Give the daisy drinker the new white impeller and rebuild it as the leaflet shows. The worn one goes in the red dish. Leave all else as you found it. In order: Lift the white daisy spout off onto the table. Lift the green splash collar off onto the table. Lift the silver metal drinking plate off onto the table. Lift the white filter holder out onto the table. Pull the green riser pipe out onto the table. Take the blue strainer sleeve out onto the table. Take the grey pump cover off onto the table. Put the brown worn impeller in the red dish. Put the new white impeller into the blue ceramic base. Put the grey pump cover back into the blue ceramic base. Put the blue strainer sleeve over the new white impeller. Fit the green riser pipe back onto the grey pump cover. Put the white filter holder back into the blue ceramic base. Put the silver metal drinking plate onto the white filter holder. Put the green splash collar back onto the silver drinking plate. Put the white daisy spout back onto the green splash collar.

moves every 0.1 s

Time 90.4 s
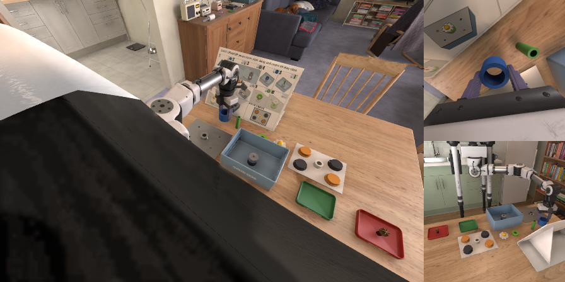C550 R516634405500600501556501417055e469569327

R507464483e491479492
R512466471e487477489
R517473461e484479486
R519483454
R520490451
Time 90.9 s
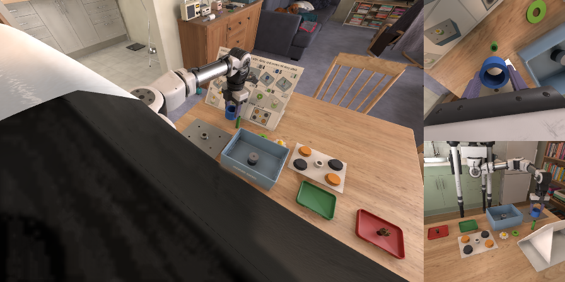C550 R523617388500600502556502417055e461558321

R521496450e487492489
R522499450e489492490
R522501450e492493492
R521501450e495494494
R521501450e498494496
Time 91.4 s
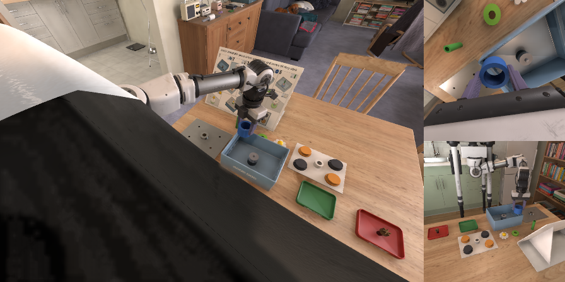C550 R534616361500600502556502417055e456553316

R521503452e499495498
R518513459e501500501
R514521469
R507523483
R503520495
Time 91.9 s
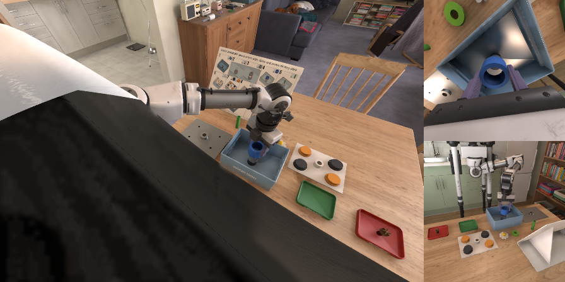C550 R542622343500600501556501417055e456554317

R500515500
R500511500
R500508500
R500507500
hold
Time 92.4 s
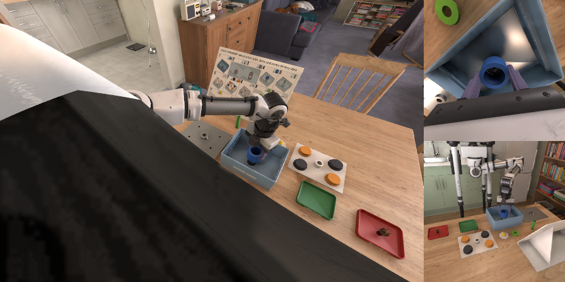C550 R542629342500600501556501417055e456558318

hold
R500500500
hold
R500501500
R500507500
R500514500e502504502
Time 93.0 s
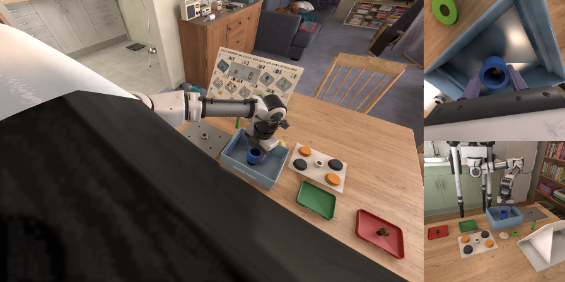C550 R542632343500600501556501417055e456559318

R500519500
R501518500
R500515500
R500510500500500500521
R500506500
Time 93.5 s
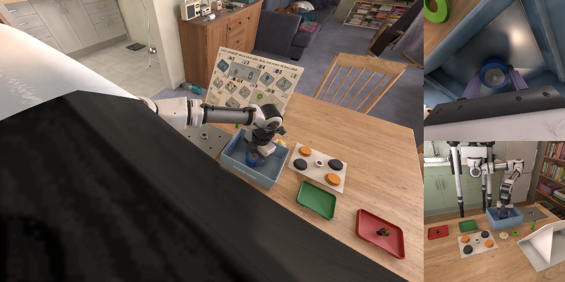C550 R542639342500600501556501417055e457562319

hold
hold
hold
hold
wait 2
R500493500
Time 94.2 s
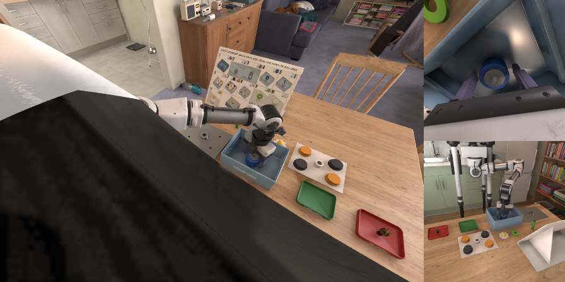C550 R542640342500600501556501417076e457562319

R500484500
R499471501e500483496
R499460503500500500461e499478494
R497458514e501480495
R494464527
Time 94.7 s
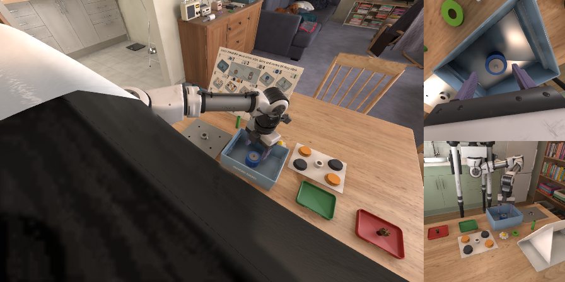C550 R542624345500600501556501417068e456555317

R492479541
R491493549
R490501552e511506510
R489503552e514505511
R489504552e515507512
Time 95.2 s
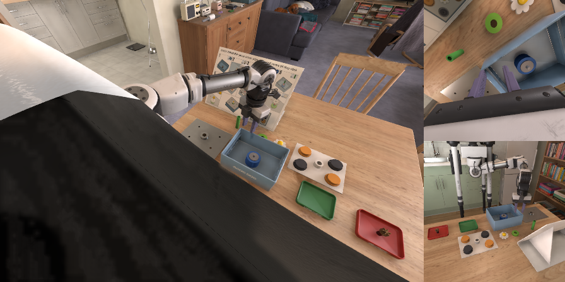C550 R537618370500600500556500417037e461556321

R489506552e517510513
R490510550e519511514
R492513544
R494513530
R497513516
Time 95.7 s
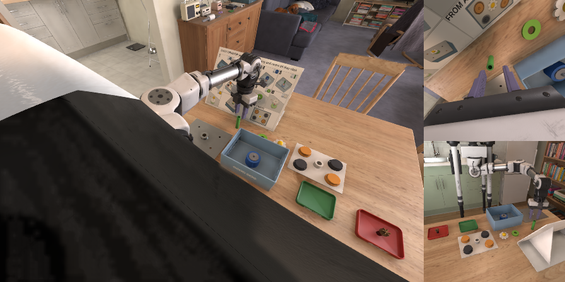C550 R532623392500600500556500417037e470562327

R499508506
R500503502
hold
hold
R500505500
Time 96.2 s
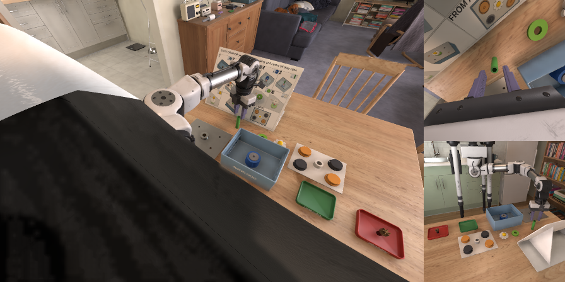C550 R532625395500600501556501417037e471563328

R500512500
R500521500
R500526500e500511501
R500527500e500511501
R500522500e500511501
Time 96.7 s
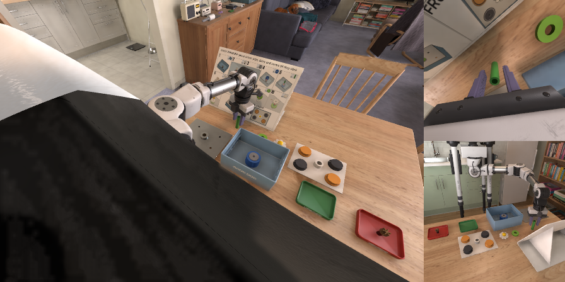C550 R532637395500600501556501417037e471568328

R500516499e500508501
R500511500e500505500
R500505500
hold
hold
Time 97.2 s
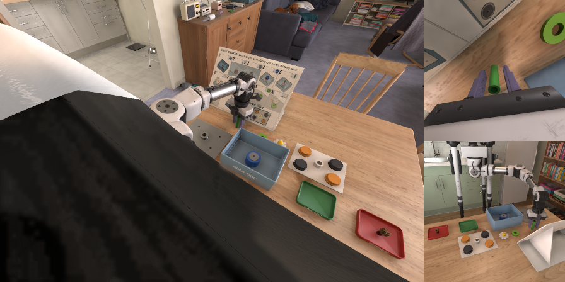C550 R532641395500600501556501417037e471571329

R500500500500500500463
hold
hold
hold
hold
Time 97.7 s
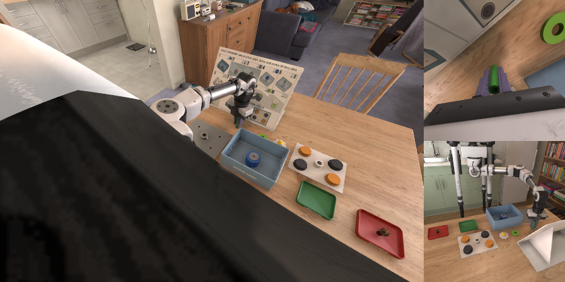C550 R532641395500600501556501417016e471571329

hold
R500499500
R500495500
R500490500
R500487500
R500487500
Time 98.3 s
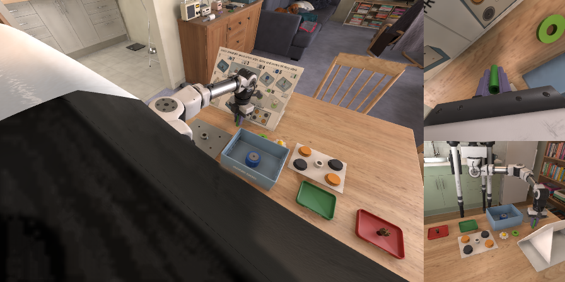C550 R532637395500600501556501417016e471569328

R500492500
hold
hold
R500493499
R500484497
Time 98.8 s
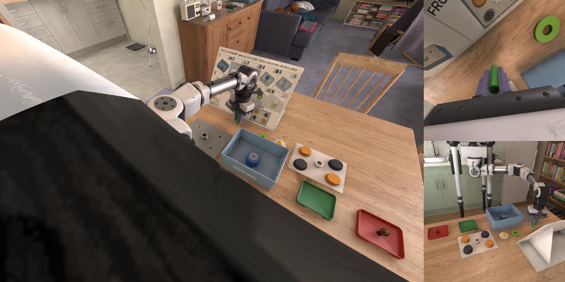C550 R532633395500600501556501417016e471568328

R502472489e495481495
R505464479
R507465467
R508472457
R510480451e482483485
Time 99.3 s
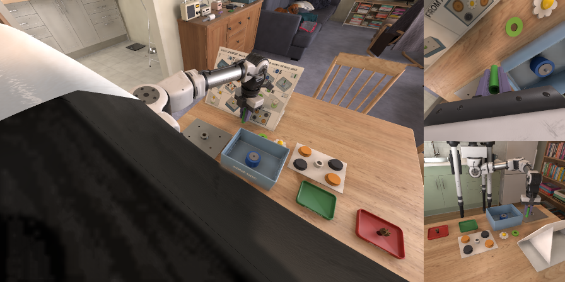C550 R535617379500600502556501417016e465557323

R510486448e484482485
R511492446
R511496446
R511501446
R510507450e493496493
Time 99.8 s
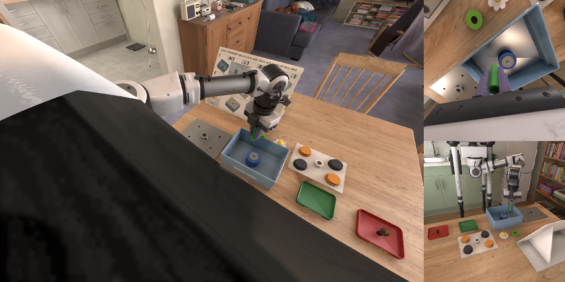C550 R541615350500600502556501417016e457552316

R507517465e498500498
R504524481
R502523492
R501517497
R500512500
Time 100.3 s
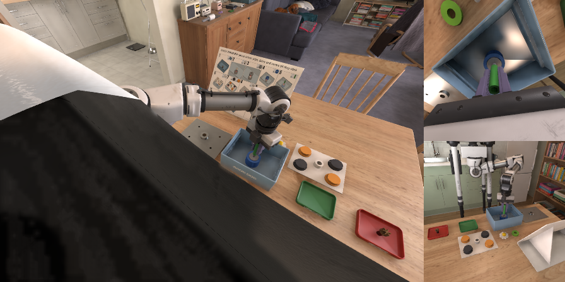C550 R542624342500600501556501417016e456554317

R500510501
R501508500
R501508500
R500508500
R500507500
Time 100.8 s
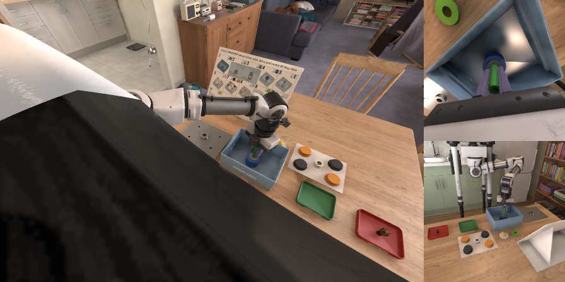C550 R542629342500600501556501417016e456557318

R500505500
hold
hold
R500502500
R500499500
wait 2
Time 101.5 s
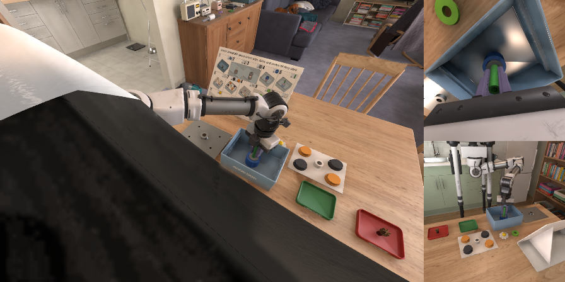C550 R542629342500600501556501417016e456557317

hold
hold
R500499500500500500520
hold
hold
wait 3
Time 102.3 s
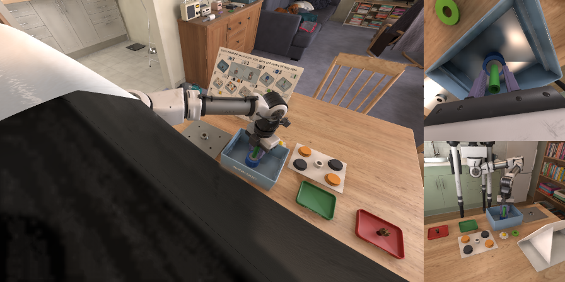C550 R542629342500600501556501417036e456557317

R500496500e501494499
R500489500
R500477500
R500463500
R503453501500500500515e503477494
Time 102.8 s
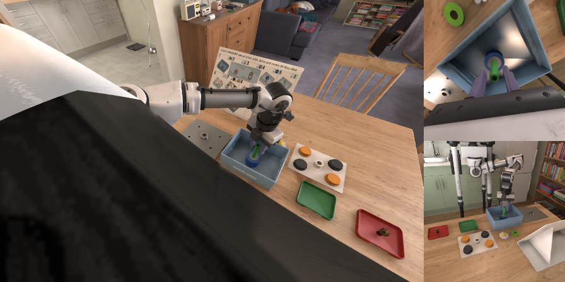C550 R542619342500600501556501417036e456552316

R509450500e508475497
R522460499e519490510
R539479498e533504524
R552495497
R556501497
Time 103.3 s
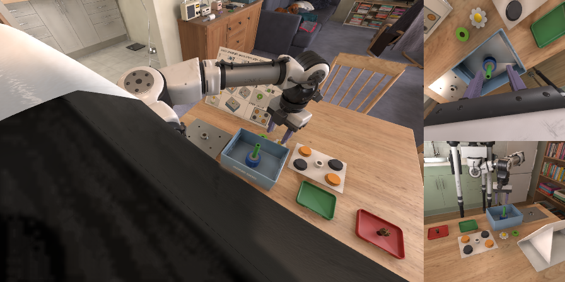C550 R555602342500600501556500417051e469547323

R555503497
R554505497e551499518
R554509497e552500515
R554513497e553505513
R551519497e550509510
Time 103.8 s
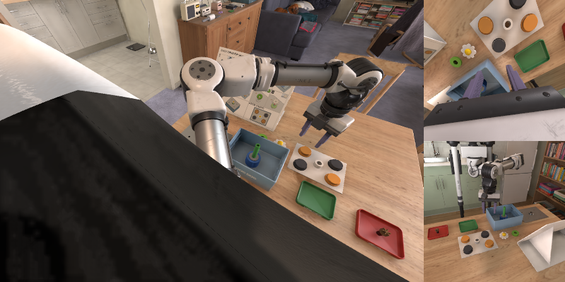C550 R587606340500600501556501417051e498548333

R548526498
R543533498
R536541498
R527546499e528521503
R517548499
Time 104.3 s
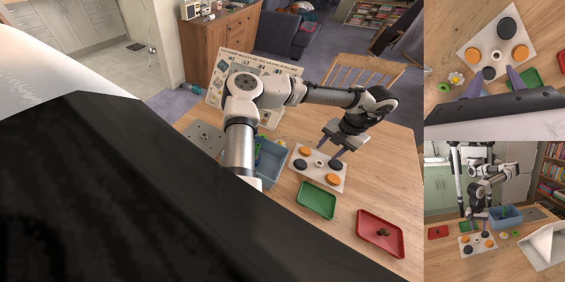C550 R609624339500600501556501417051e519558336

R509541500
R504530500
R501517500
hold
hold
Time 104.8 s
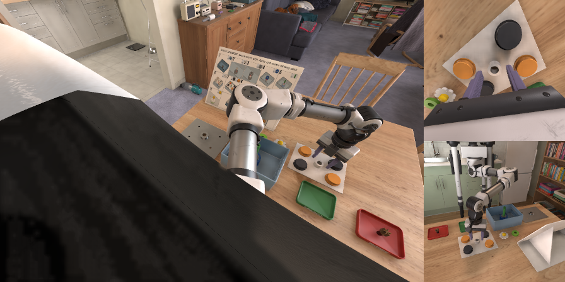C550 R611638339500600501556500417051e522565337

hold
R500506500
R500512500
R501515500
R501513500e503503500
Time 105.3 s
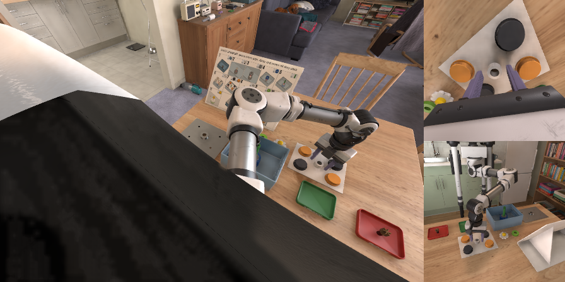C550 R611642339500600501556500417051e522568337

R500508500e502501500
hold
hold
R500499500500500500460
R500500500500500500460
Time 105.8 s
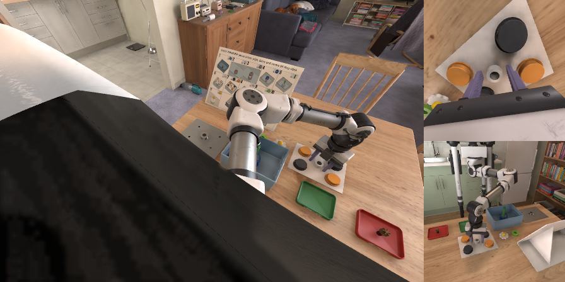C550 R612644339500600501556501417051e523568337

R500500500500500500460
hold
R500500500500500500460
R500500500500500500470
R500499500
